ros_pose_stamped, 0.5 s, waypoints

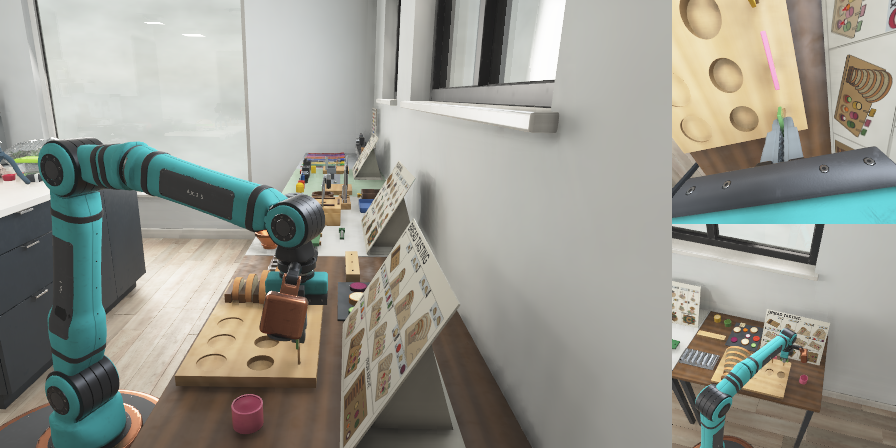R 524 -457 83, 0 0 -100, 93 -36 1, 3. Base. Camera 318 -1196 520, 34 90 -27, 94 -35 1
pose: {position: {x: 0.5240, y: -0.4574, z: 0.0828}, orientation: {x: 0.826, y: 0.564, z: 0.001, w: 0.003}}
gripper: {position: 0.0033}
base: {forward: 0.0000, left: 0.0000, turn_left: 0.000}

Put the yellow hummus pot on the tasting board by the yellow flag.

pose: {position: {x: 0.5236, y: -0.4572, z: 0.0825}, orientation: {x: 0.825, y: 0.566, z: 0.000, w: 0.001}}
gripper: {position: 0.0560}
base: {forward: 0.0001, left: 0.0003, turn_left: 0.000}
